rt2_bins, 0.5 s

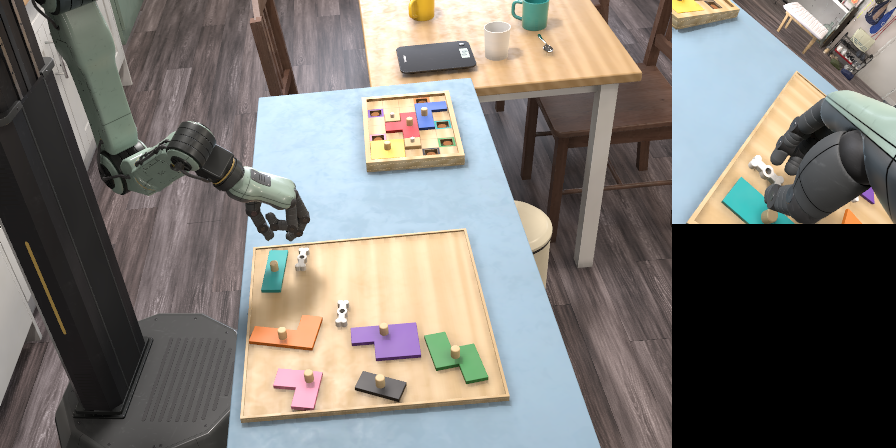R 439 -167 889, 1 1 -100, 98 18 2, 22, tips 19 36 149, 30 77 150, 8 76 149, -14 49 79. Base. Camera 747 -1364 1848, -13 78 -61, 99 9 -9

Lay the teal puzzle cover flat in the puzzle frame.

0 116 106 105 126 129 133 206 128 128 128 128 128 128 128 128 128 128 128 128 128 128 128
